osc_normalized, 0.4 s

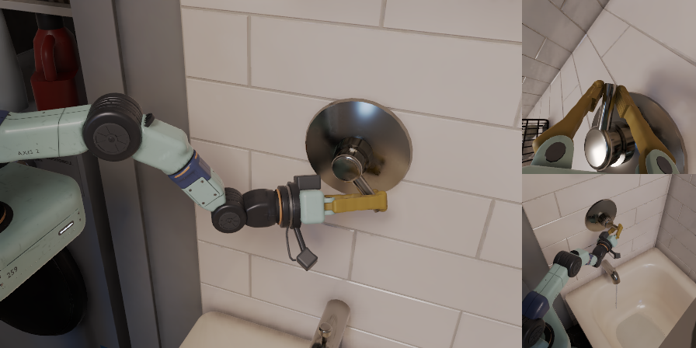R 572 294 925, 87 50 -1, -44 76 -48, 16. Camera 656 -381 1366, -32 80 -51, 93 38 1

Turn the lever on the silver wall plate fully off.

[-0.076, -0.001, -0.057, 0.125, 0.240, -0.012, 1.00]
